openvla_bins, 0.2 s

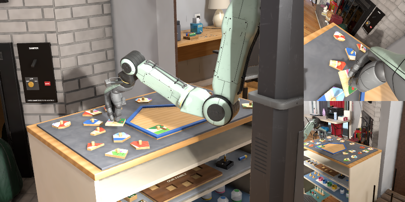R -139 60 1570, 3 95 31, -53 -24 81, 3, tips 19 45 149, 31 66 151, 8 68 150, -14 50 76. Base. Camera 615, -5 -95 -31

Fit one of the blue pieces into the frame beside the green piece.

145 125 134 130 157 137 0 128 128 128 128 128 128 128 128 128 128 128 128 128 128 128
